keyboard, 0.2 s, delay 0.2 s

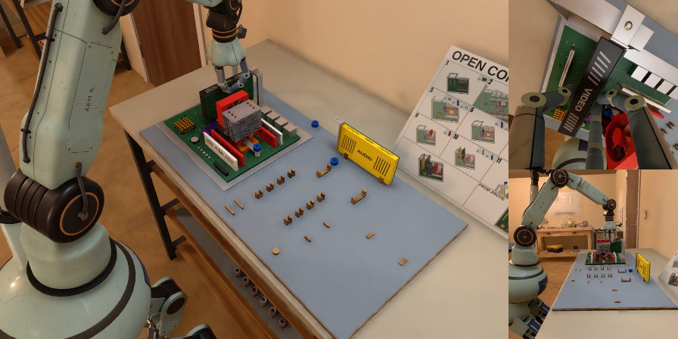R -90 613 912, -1 100 4, 57 4 -82, 20, tips 0 -35 146, 12 6 143, -1 6 145. Base. Camera 726, -3 71 70, 100 4 0

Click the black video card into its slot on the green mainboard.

> x15
